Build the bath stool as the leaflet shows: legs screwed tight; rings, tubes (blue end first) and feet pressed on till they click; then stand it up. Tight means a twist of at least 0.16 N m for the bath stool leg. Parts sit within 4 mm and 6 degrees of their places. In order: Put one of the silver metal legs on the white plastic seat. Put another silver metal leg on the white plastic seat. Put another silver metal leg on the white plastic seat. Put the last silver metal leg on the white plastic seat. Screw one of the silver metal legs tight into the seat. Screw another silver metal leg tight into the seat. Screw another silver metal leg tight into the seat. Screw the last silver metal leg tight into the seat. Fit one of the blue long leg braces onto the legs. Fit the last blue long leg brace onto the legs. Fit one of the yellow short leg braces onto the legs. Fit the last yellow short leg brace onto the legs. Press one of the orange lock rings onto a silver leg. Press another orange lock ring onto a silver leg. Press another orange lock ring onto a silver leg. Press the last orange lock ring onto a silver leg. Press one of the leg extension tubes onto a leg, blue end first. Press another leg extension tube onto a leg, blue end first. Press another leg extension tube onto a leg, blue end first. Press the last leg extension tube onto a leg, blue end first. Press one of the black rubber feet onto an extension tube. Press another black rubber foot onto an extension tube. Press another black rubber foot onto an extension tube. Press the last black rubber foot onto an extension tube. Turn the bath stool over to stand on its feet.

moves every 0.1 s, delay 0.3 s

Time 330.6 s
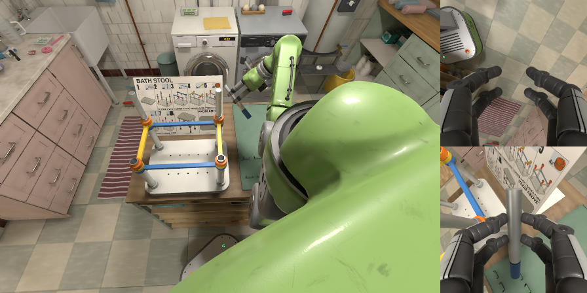C557 R512628397439579508547528584015t519486645i518517646m482517646r482486645e538598318 L367659164500600500410500457034t518525646i518475646m482475647r482525647e434612199 E460557

R449475490503485513500
R454477484503486512500
R462480481502487511500
R468484478501488510500
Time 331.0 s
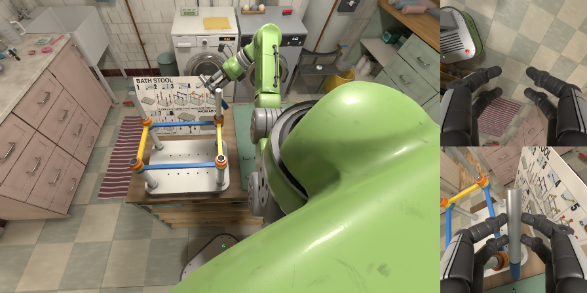C557 R488617398425566495521530593015t519486645i518517646m482517646r482486645e533592325 L367659164500600500410500457034t518525646i518475646m482475647r482525647e434612199 E460557

R468484472502488510500
R465483465501487511500
R464482460501485512500
R464483456501484513500
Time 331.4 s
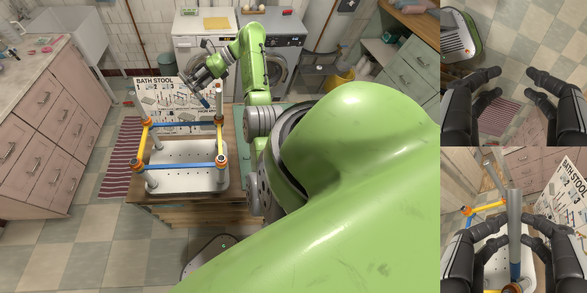C557 R470608387418553481496528596015t519486645i518517646m482517646r482486645e526590324 L367659164500600500410500457034t518525646i518475646m482475647r482525647e434612199 E460557

R465484454500484513500
R466485452500484513500
R467487451500484514500
R469489451499484514500
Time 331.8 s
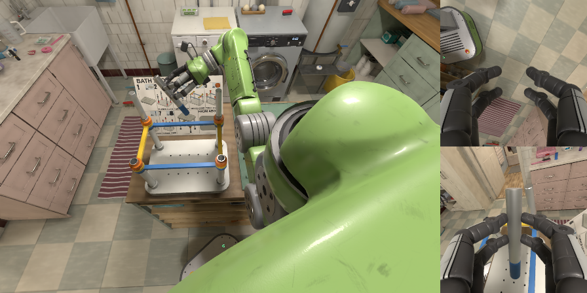C557 R456601371416541465473525593015t519486645i518517646m482517646r482486645e523591320 L367660164500600500410500457034t518525646i518475646m482475647r482525647e434612199 E460557

R469492449499483515500
R470495449499482516500
R473502455498482515500
R478509462498484514500
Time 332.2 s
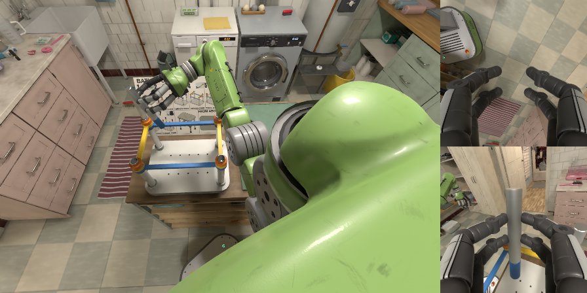C557 R441595350420524446448517584015t519486645i518517646m482517646r482486645e517593313 L367660164500600500410500457034t518525646i518475646m482475647r482525647e434612199 E460557

R484515471498487512500
R490519479498490510500
R495522488499493506500
R499523494499497503500
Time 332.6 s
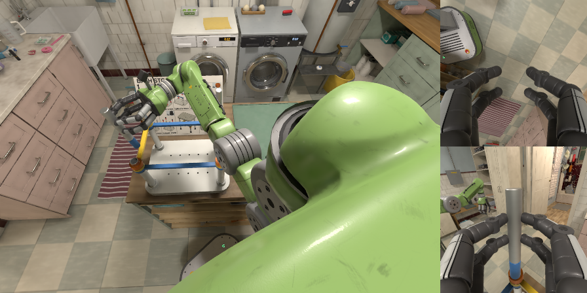C557 R429598330434505425425504567015t519486645i518517646m482517646r482486645e510599310 L367660164500600500410500457034t518525646i518475646m482475647r482525647e434612200 E460557

R501514498
R502504499500500500500
hold
hold
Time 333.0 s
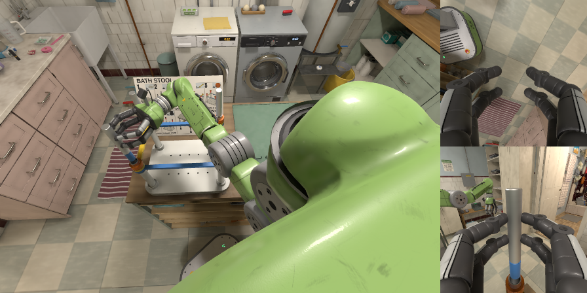C557 R428607326438500421421500562015t519486645i518517646m482517646r482486645e508602310 L367660164500600500410500457034t518525646i518475646m482475647r482525647e434612199 E460557

R501501500
R501503500
R502504499
R502503499
